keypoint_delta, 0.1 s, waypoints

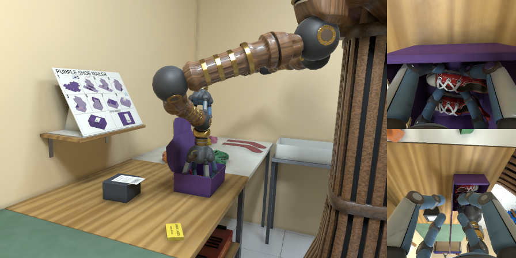R 24 201 1482, -13 93 -35, 44 -27 -86, 46, tips 0 -33 179, 33 0 179, 0 32 179, -32 0 179. L 42 444 1236, 0 100 0, -92 0 -38, 55, tips 0 36 177, 38 4 177, -2 -39 176, -35 1 177. Base. Camera 471, 1 16 99, 100 -3 0

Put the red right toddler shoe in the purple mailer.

R500500500502499496498501503t500500500i500500500m500500500r500500500 L500499500496501499504501502t500501499i500500500m501499500r499501499 B500500500
